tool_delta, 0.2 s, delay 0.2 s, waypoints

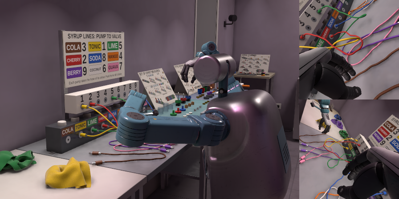R 216 233 1859, -15 98 -12, -88 -19 -44, 24, tips 15 27 124, 24 67 125, 7 66 125. L -89 435 1413, -9 100 0, 32 3 -95, 25, tips 15 -27 125, 24 -66 126, 6 -67 126. Base. Camera 520, 0 18 98, 100 0 0

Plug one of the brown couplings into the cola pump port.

R500500500501500499501t500499500i500500500m500500500 L501499500500500500501t500500500i500500500m500500500 B595471500
